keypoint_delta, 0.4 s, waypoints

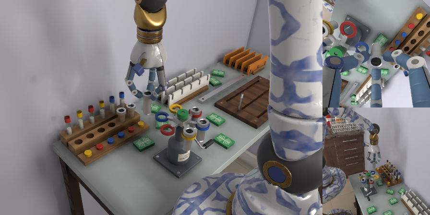R -15 414 644, 0 100 2, -73 -1 68, 26, tips 0 -21 146, 18 11 146, -17 10 146. Base. Camera 653, 3 58 81, 100 -5 0

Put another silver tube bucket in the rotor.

R554480453491500507513501489t500510496i487492494m513493494 B500500500
